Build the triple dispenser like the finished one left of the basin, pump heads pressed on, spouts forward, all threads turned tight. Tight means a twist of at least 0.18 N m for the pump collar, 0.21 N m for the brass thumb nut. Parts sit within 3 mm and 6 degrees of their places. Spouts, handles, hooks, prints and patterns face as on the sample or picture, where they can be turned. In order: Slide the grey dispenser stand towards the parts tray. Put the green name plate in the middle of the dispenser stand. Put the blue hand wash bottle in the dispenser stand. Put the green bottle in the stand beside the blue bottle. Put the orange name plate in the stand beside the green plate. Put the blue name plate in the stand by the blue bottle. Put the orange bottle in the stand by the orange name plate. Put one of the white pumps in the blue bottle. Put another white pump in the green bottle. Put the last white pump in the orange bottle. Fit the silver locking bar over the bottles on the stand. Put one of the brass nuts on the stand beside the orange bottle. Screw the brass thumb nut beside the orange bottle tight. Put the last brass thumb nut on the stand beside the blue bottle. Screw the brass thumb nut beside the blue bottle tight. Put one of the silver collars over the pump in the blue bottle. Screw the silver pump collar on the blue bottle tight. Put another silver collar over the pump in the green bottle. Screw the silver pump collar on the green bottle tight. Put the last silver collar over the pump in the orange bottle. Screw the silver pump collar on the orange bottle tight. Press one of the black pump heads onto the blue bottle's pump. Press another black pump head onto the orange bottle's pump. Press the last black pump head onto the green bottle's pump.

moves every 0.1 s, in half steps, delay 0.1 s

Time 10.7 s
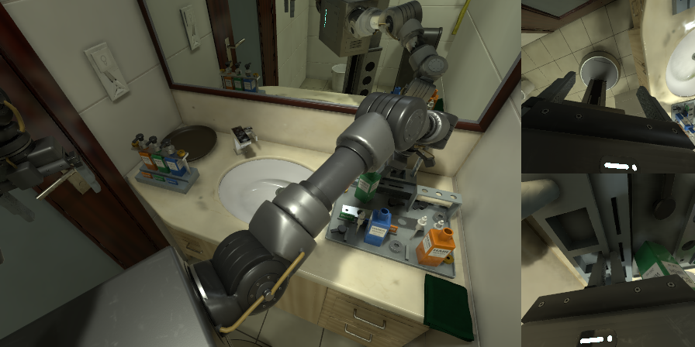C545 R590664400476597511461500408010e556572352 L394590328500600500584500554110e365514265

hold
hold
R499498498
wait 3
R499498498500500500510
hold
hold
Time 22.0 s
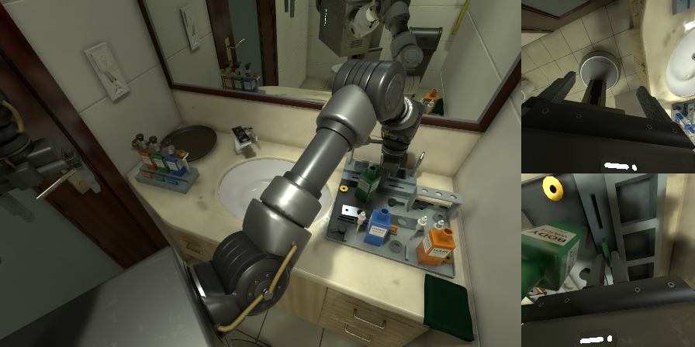C545 R590662393500600500539500592014e544557356 L394590328500600500584500554110e364514265

R489388476500488500500e460428477
R479386450500484500500e441420480
R467402420500478500500e426424486
R456428396500472500500e421430489
R448454380498470501500e424444492
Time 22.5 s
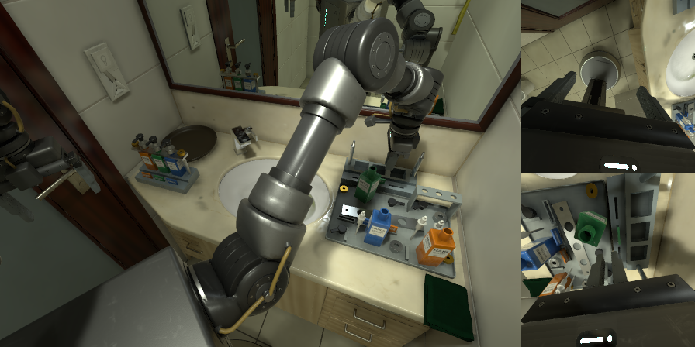C545 R586637384500600500528500596014e532539351 L394590328500600500584500554110e365514265

R445468375498472501500e425458500
R446476377498474501500e436470501
R449478382498476501500
R456488401498476501500
R471506431498474501500
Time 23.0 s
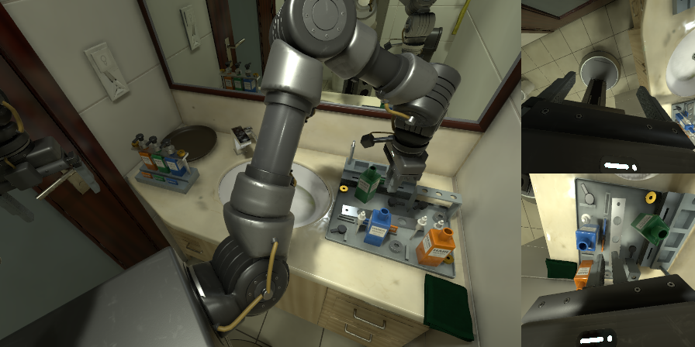C545 R573628354500600500504500600014e514528350 L394590328500600500584500554110e365514265

R485518460498478501500
R496520484498488501500
R500514496
R500506500500498500500
hold
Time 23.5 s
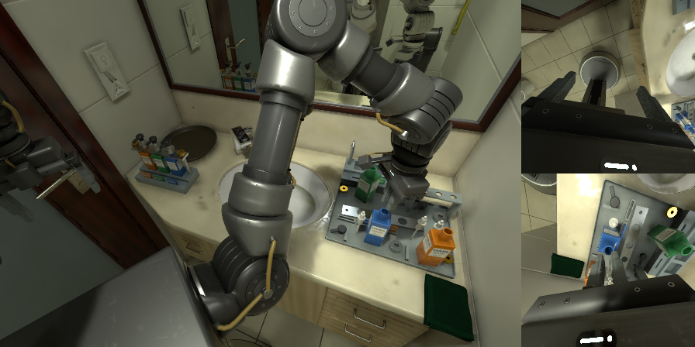C545 R569631345500600500490500599014e513528351 L394590328500600500584500554110e364514265

hold
R500502500
hold
hold
R499498498500500500524
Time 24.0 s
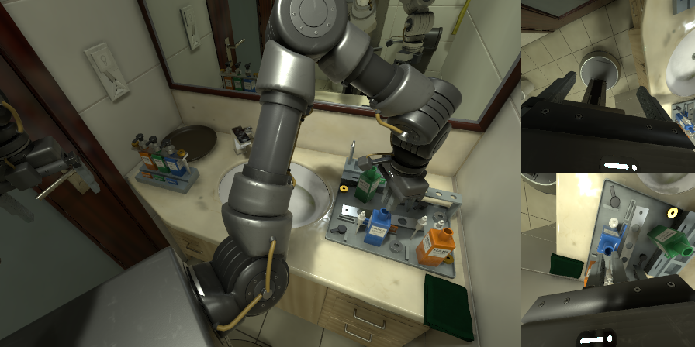C545 R569631345500600500489500599014e513528351 L394590328500600500584500554110e364514265

R499498498
hold
hold
hold
hold
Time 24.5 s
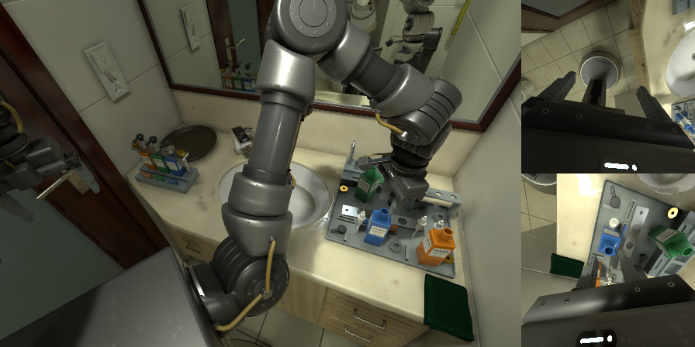C545 R569631345500600500489500599038e513528351 L394590328500600500584500554110e364514265

R500502500
R499516503
R499534503
R501548502
R501552502
R500542500
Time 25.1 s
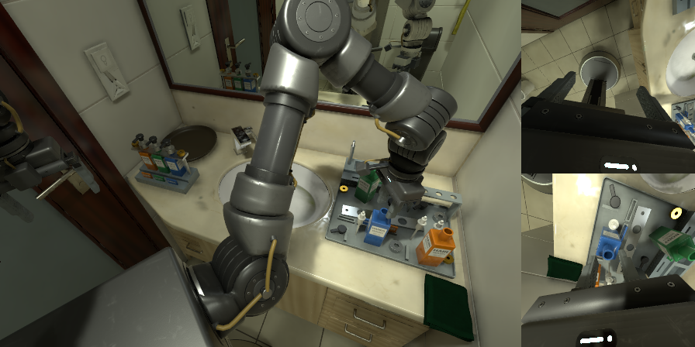C545 R569637345500600500489500599038e516531353 L394590328500600500584500554110e364514265

R499528498
R499512498
hold
R500500500
hold
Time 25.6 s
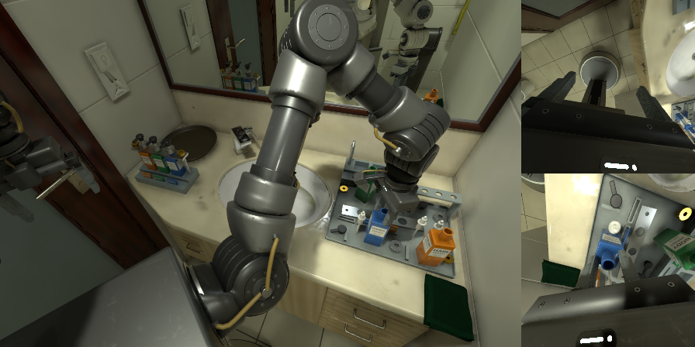C545 R569643345500600500489500599038e519535356 L394590328500600500584500554110e364514265

hold
R500498500500500500479
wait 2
R500500500
hold
R500500500500500500495
R500492500
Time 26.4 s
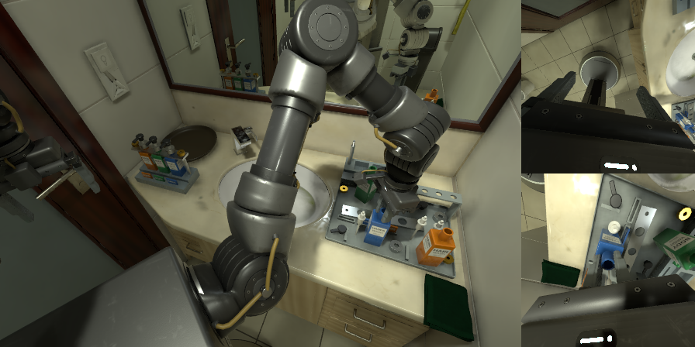C545 R569643345500600500489500599021e519535356 L394590328500600500584500554110e364514265

R500478500
R500456500
R501436502
R516432525
R543448565e510488481
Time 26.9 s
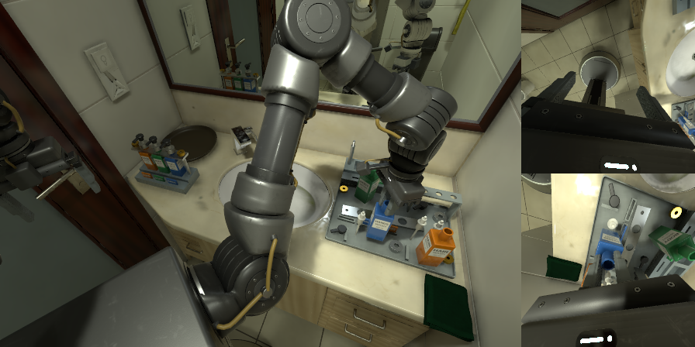C545 R570634346500600500489500599021e515531353 L394590328500600500584500554110e364514265

R566470598500498500500e539508488
R575490611e559524495
R579496614e571536497
R576494613
R576494613
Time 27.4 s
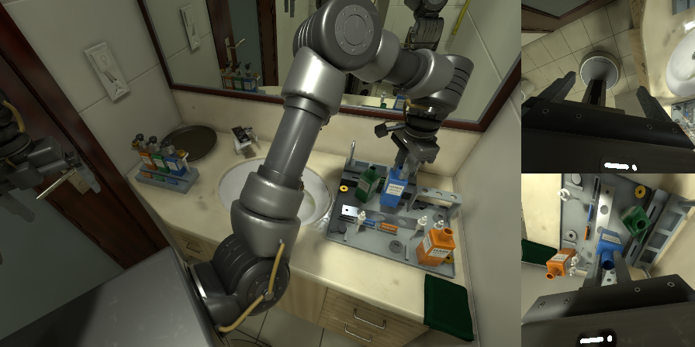C545 R587628371500600499488501599021e525533351 L394590328500600500584500554110e364514265

R577494615
R573498608
R566500598
R550506573
R527518540
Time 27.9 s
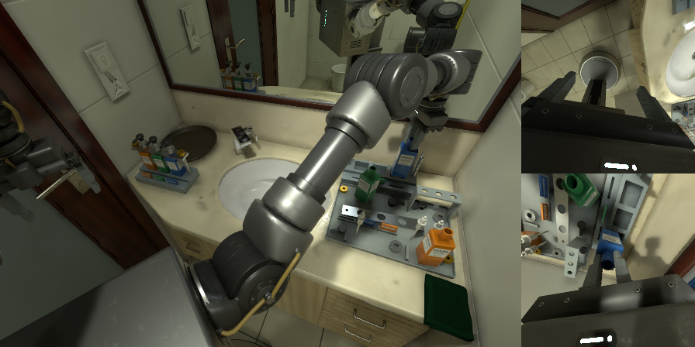C545 R604627398500600499489501599021e548552349 L394590328500600500584500554110e364514265

R508524514
R501520502
R499510498
R499506498
R500502500
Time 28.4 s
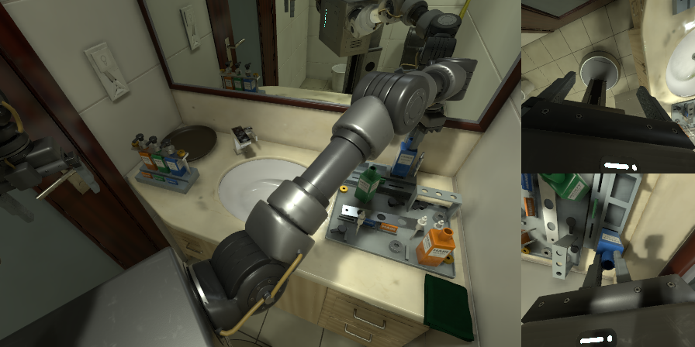C545 R607631401500600500489500599021e553561351 L394590328500600500584500554110e364514265

R500500500
hold
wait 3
R500502500
R500506500
R499510498
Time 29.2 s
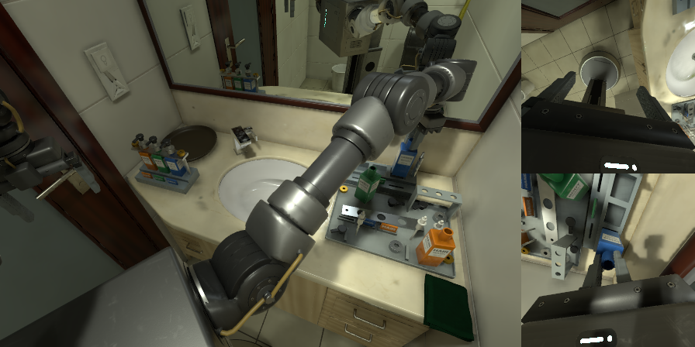C545 R607632401500600500488500599021e553562351 L394590328500600500584500554110e365514265

R499510498
R500508500
R498508501
R498510501
R499510498
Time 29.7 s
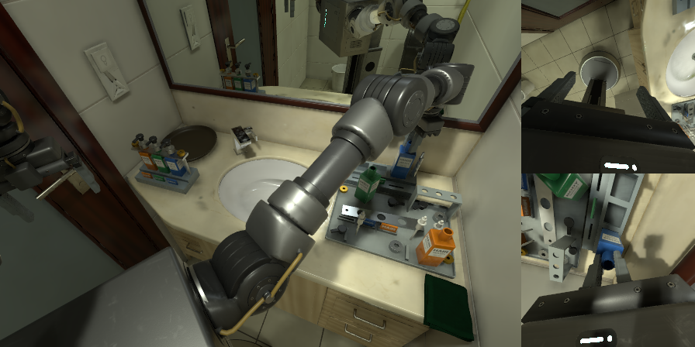C545 R607635401500600500488500599021e553563351 L394590328500600500584500554110e365514265

R499510498
R499510498
R499510498
R500510500
R500510500
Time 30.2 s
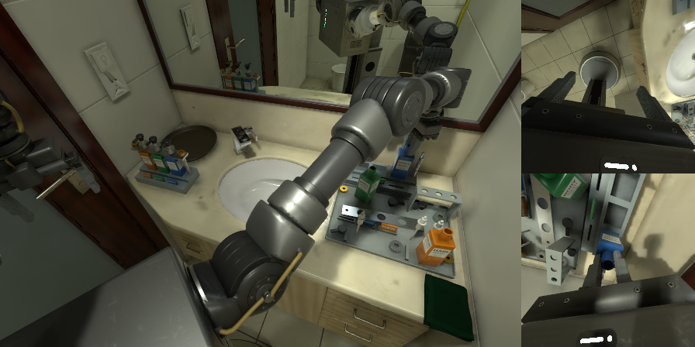C545 R607638401500600500488500599021e553564352 L394590328500600500584500554110e365514265

R500510500
R499508498
R499504498
hold
hold
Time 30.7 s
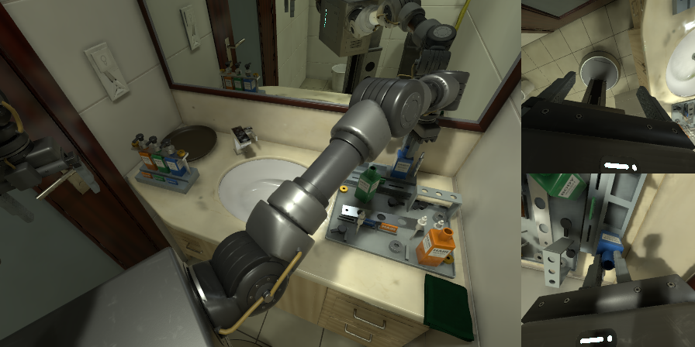C545 R607640401500600500488500599021e553564352 L394590328500600500584500554110e365514265

R500502500498500501517
hold
hold
hold
hold
hold
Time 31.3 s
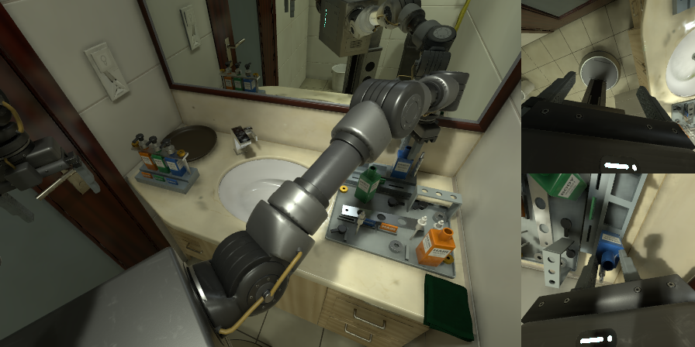C545 R607640401500600500488500599038e553565352 L394590328500600500584500554110e364514265

hold
R497484499
R493468499
R461460499502504499500
R422462495502510499500
R392462482500516500500
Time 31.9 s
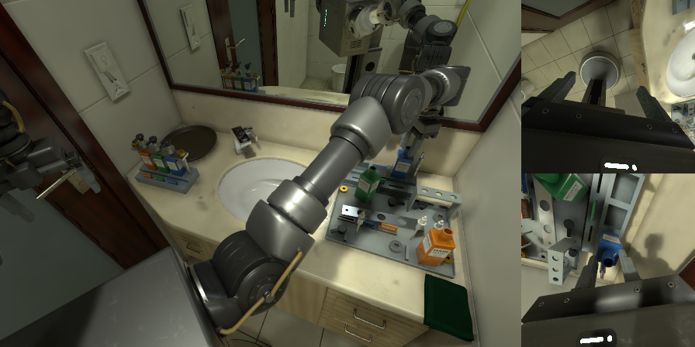C545 R604636401500600500489500599038e550560352 L394590328500600500584500554110e365514265

R383466462498518501500
R395470439498518501500
R419476424500516500500
R445492434501512502500
R469510456
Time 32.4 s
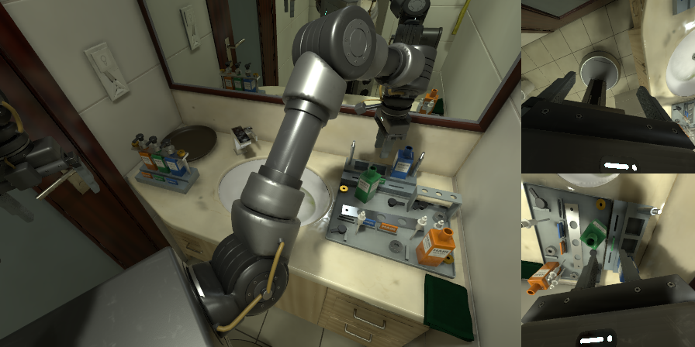C545 R579628390501600500504500600038e524536354 L394590328500600500584500554110e365514265

R486520478498504501500
R497518495
R500510500498500501500
R500504500
hold
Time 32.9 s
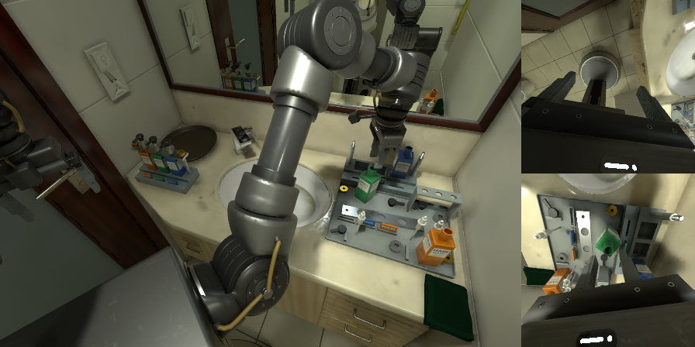C545 R575631384500600500507500600038e520534354 L394590328500600500584500554110e365514265

hold
hold
R500518500
R498536501500502500500
R498550501
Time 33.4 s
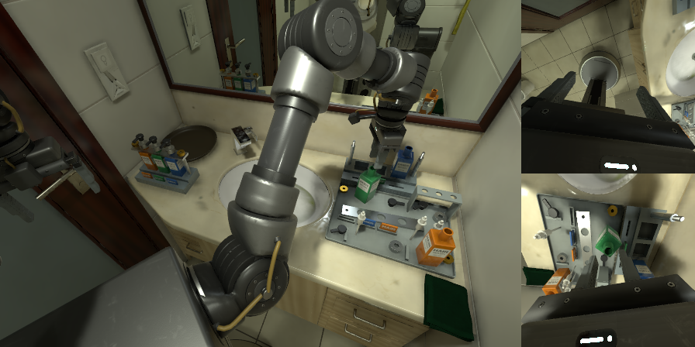C545 R574632384500600500507500600038e520535355 L394590328500600500584500554110e364514265

R498552501
R500542500
R500526500
R499512498
R497504499
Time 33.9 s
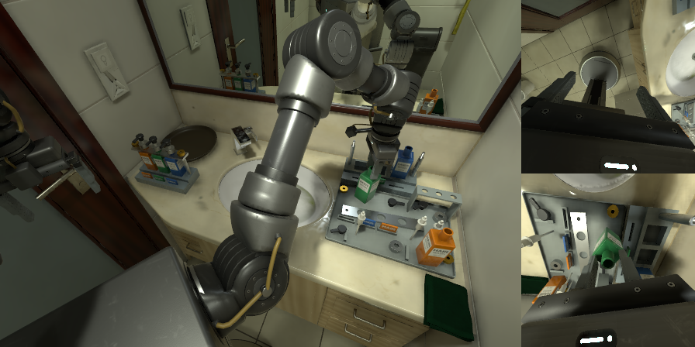C545 R574643385500600500508500600038e522540359 L394590328500600500584500554110e364514265

hold
hold
hold
R500500500500500500478
hold
hold
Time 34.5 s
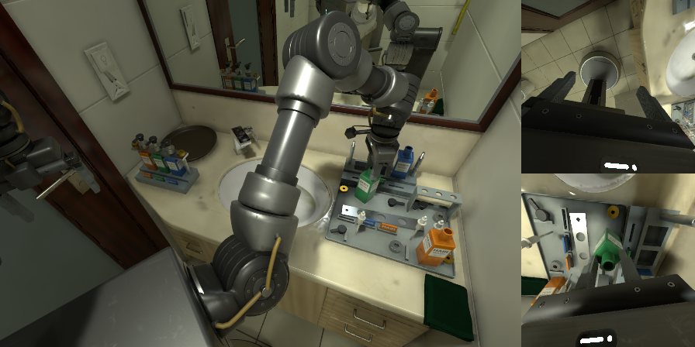C545 R574643385500600500508500600038e522540359 L394590328500600500584500554110e365514265

hold
hold
hold
R500490500
R500476500500498500500
R506454506500494500500
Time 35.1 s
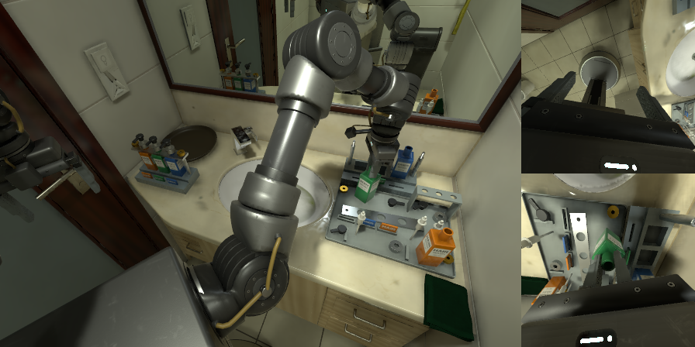C545 R574642385500600500508500600021e522540359 L394590328500600500584500554110e365514265

R512432514500488500500
R532422537500474500500
R557428569500454500500
R575454586500444500500
R578482592502440499500
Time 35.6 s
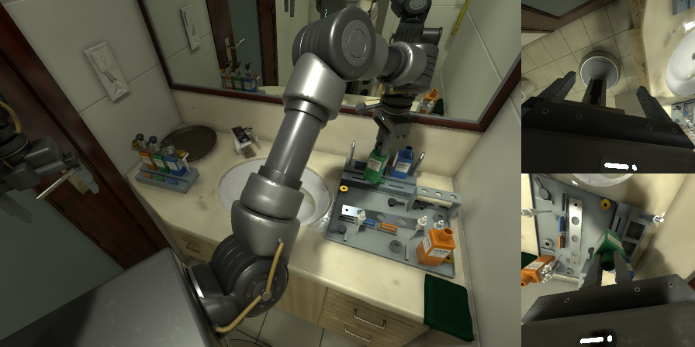C545 R582626394500600499484501599021e526538355 L394590328500600500584500554110e364514265

R562512571502452499500
R534530541502468499500
R510534515502484499500
R499524503
R497514499500498500500
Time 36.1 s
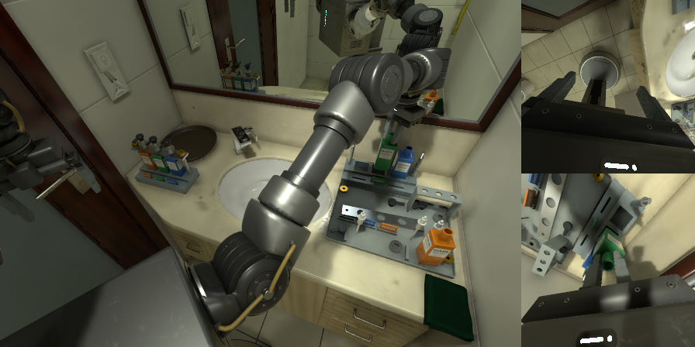C545 R593630407500600500455500589021e543555356 L394590328500600500584500554110e364514265

R500506500
R502504499
hold
hold
R497498499
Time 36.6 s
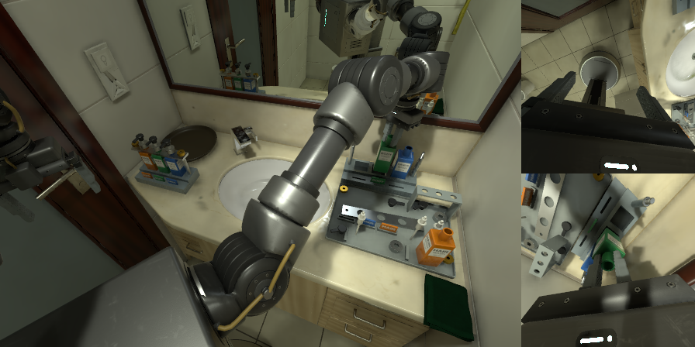C545 R593632407500600499454500589021e543556357 L394590328500600500584500554110e365514265

hold
hold
hold
R500500500
R499504498
R499508498
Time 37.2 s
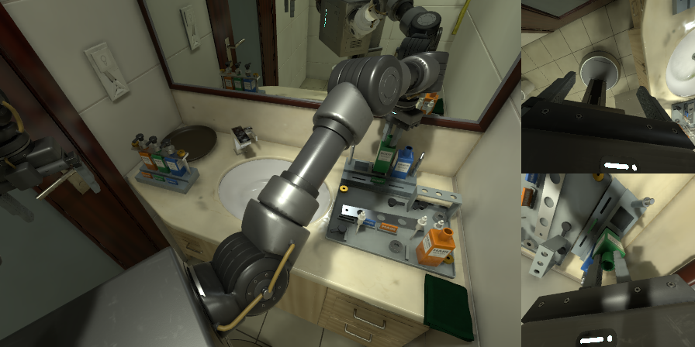C545 R593632407500600499454500589021e543556357 L394590328500600500584500554110e365514265

R499510498
R498510501
R498510501
R499510498
R499510498
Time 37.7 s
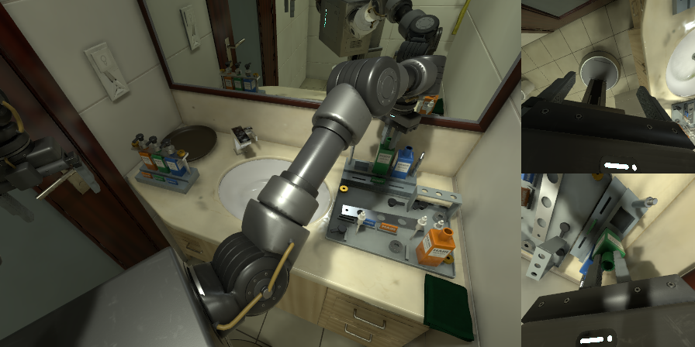C545 R593635407500600499454500589021e542557358 L394590328500600500584500554110e365514265

R499510498
R500510500
R500510500
R500510500
R499510498
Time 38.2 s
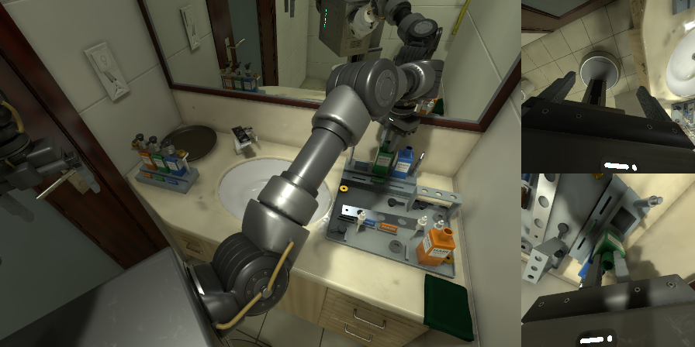C545 R593638407500600499454500589021e542558359 L394590328500600500584500554110e365514265

R499510498
R497508499
hold
R500502500
hold
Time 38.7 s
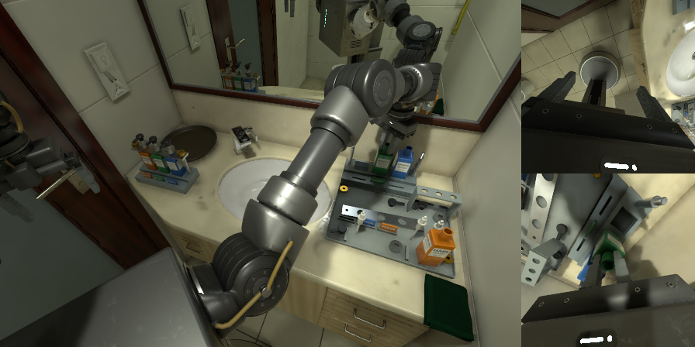C545 R592640407500600500455501589021e542559360 L394590328500600500584500554110e365514265

hold
R500500500
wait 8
R500500500500500500511
hold
hold
hold
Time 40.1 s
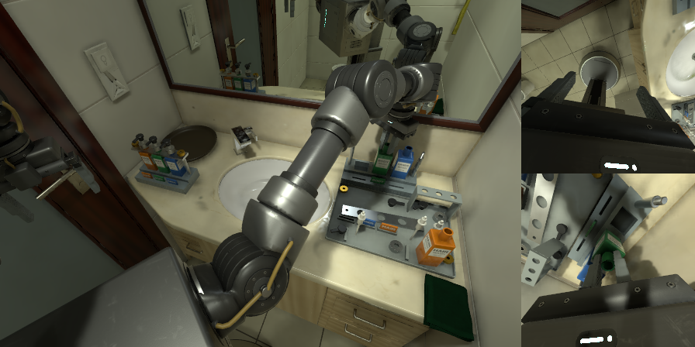C545 R593640407500600499454500589027e542559359 L394590328500600500584500554110e365514265

R496490497
R493474495
R475472484500508500500
R440492458500524500500
R411512435500538500500
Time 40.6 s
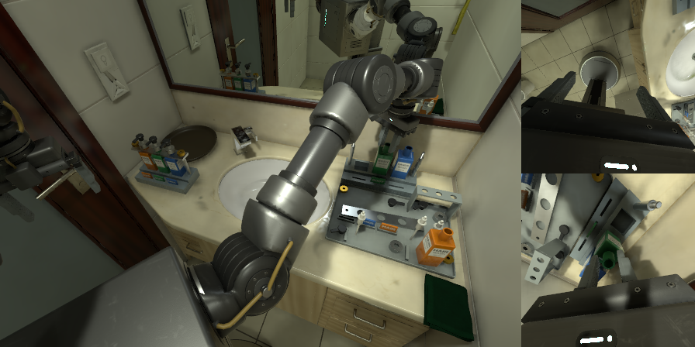C545 R591637406500600500456500590032e540555359 L394590328500600500584500554110e365514265

R395524421500546500500
R403530407500550500500
R431536387500554500500
R471540374500556500500
R516538372498554501500
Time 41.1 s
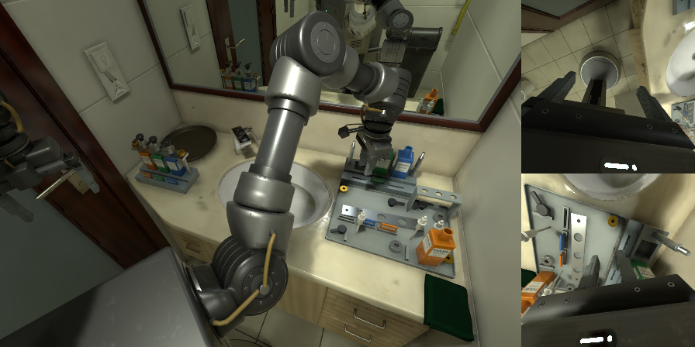C545 R569643385501600501494499600032e516540362 L394590328500600500584500554110e365514265

R546534376499550503500
R562532385498546501500
R558532402498538501500
R541534434498526501500e557520480
R522532465500514500500e539518488
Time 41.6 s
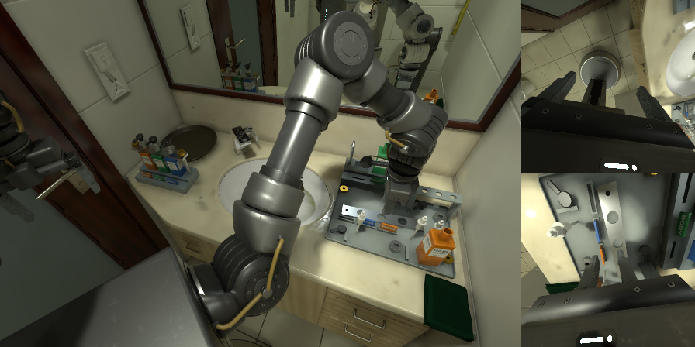C545 R579651355500600500536500593032e528541357 L394590328500600500584500554110e365514265

R510524485
R503514496
R500506500
hold
hold
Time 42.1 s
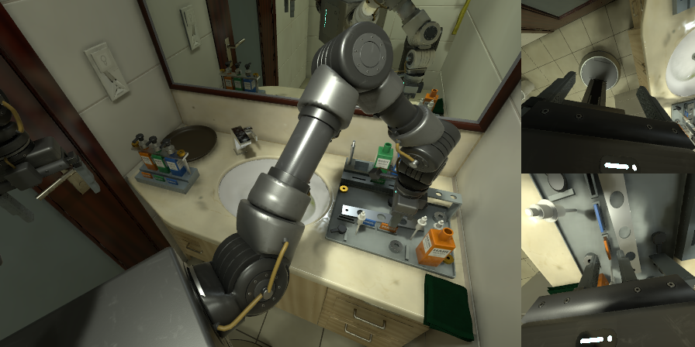C545 R582657351500600500542500591032e534544355 L394590328500600500584500554110e365514265

R498514501500498500487
R497530499
R499542498500498500500
R500544500
R500534500
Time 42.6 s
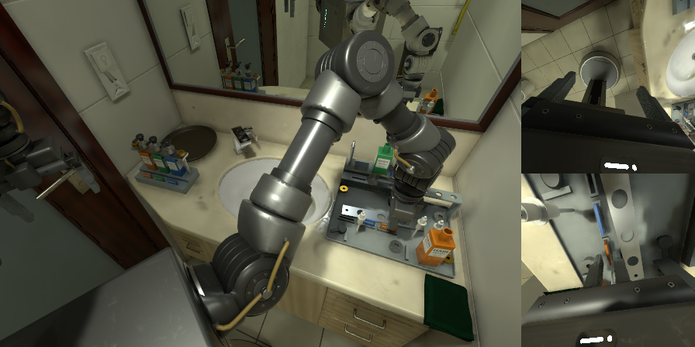C545 R581663350500600500540500591019e536548356 L394590328500600500584500554110e365514265

R500522500
R500510500
hold
hold
R499500498500500500481
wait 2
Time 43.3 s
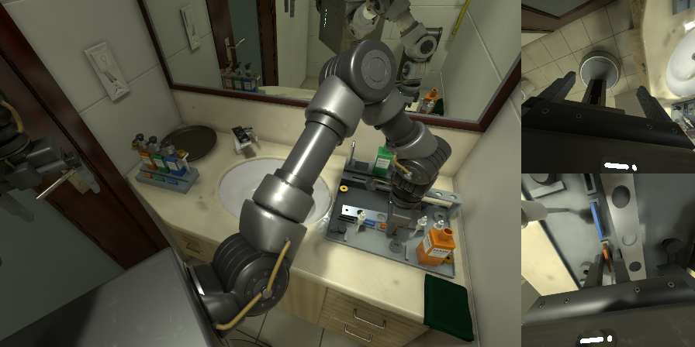C545 R582667350500600500540500591019e538551357 L394590328500600500584500554110e365514265

hold
hold
hold
R500496500
R500484500
R498470505
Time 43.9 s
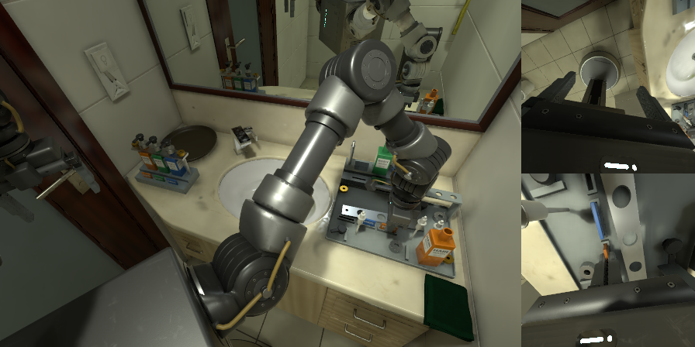C545 R582667350500600500540500591004e538551357 L394590328500600500584500554110e365514265

R494462526
R492462555
R485468593500498500500
R481476623
R478480638
